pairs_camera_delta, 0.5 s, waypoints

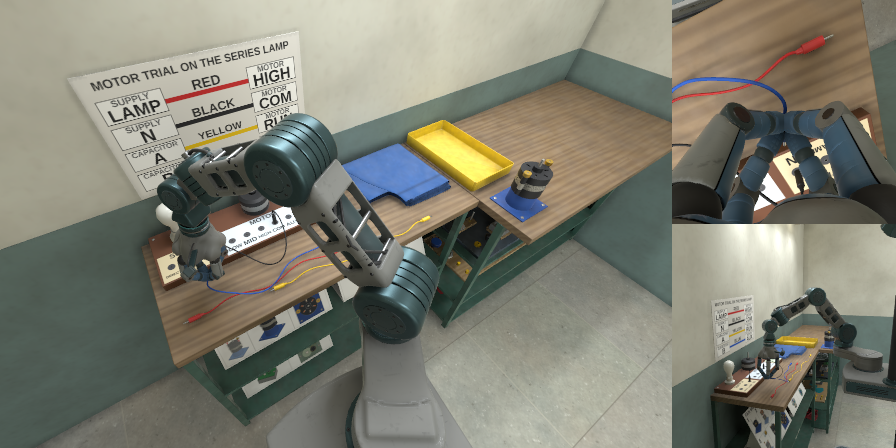R -313 121 786, -11 71 70, -80 -48 36, 3, tips 0 -8 156, 9 0 155, 0 14 157, -13 0 157. Base. Camera 748, 0 -67 -74

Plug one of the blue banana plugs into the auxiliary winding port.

position x=+37 y=-31 z=+10 rotation rx=-6.0 ry=+39.6 rz=+38.2 grip=-3 thumb thumb_x=+0 thumb_y=+13 thumb_z=-8 index index_x=-19 index_y=+0 index_z=-12 middle middle_x=+0 middle_y=-24 middle_z=-15 ring ring_x=+23 ring_y=+0 ring_z=-15 | base forward=+0 left=+0 turn_left=+0.0
